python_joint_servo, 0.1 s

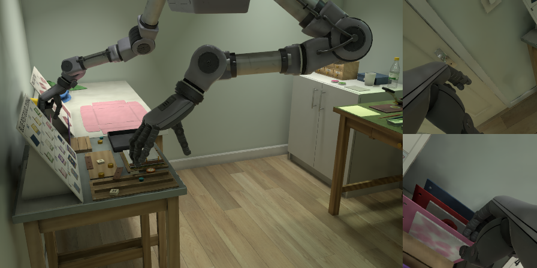R joints 4 39 64 59 -36 -27, 458 -578 123, 6 1 -100, 100 0 6, 14, tips 15 32 124, 22 61 126, 5 62 125, -11 40 66, -27 38 60. L joints -55 25 143 -1 -51 26, 217 314 266, 0 0 -100, -100 0 0, 96, tips 15 12 123, 26 -105 124, 5 -106 125, -16 -106 122, -40 -102 103. Torso joints 784. Base. Camera 412 1089 595, -33 -88 -33, -94 35 0
right.servo_j([0.073, 0.677, 1.126, 1.026, -0.636, -0.469])
right.gripper.move(0.014)
right.move_thumb(0.015, 0.032, 0.124)
right.move_index(0.022, 0.061, 0.126)
right.move_middle(0.005, 0.062, 0.125)
right.move_ring(-0.011, 0.040, 0.066)
right.move_little(-0.027, 0.038, 0.060)
left.servo_j([-0.969, 0.445, 2.499, -0.025, -0.889, 0.460])
left.gripper.move(0.096)
left.move_thumb(0.015, 0.012, 0.123)
left.move_index(0.026, -0.105, 0.124)
left.move_middle(0.005, -0.106, 0.125)
left.move_ring(-0.016, -0.106, 0.122)
left.move_little(-0.040, -0.102, 0.103)
torso.move(0.784)
base.move(0.000, 0.000, 0.000)

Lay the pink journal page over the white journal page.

right.servo_j([0.104, 0.657, 1.063, 1.044, -0.623, -0.529])
right.gripper.move(0.015)
right.move_index(0.022, 0.062, 0.125)
right.move_little(-0.027, 0.037, 0.060)
left.servo_j([-0.969, 0.445, 2.498, -0.024, -0.888, 0.460])
